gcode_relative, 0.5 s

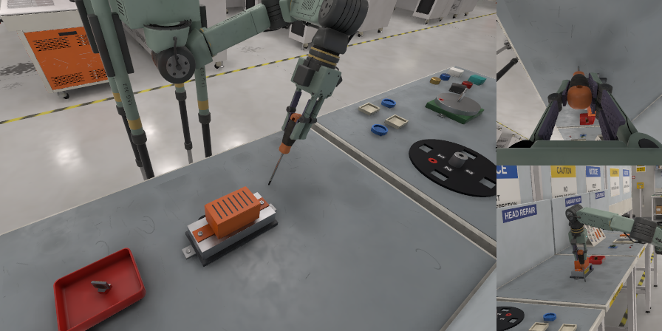R 647 120 161, 4 -34 -94, 100 -1 5, 31. Base. Camera 1000 -266 499, -60 44 -67, 56 83 4

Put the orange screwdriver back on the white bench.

G91 G1 X0.2 Y59.2 Z-47.4 A0.0 B0.0 C0.0 S0.0
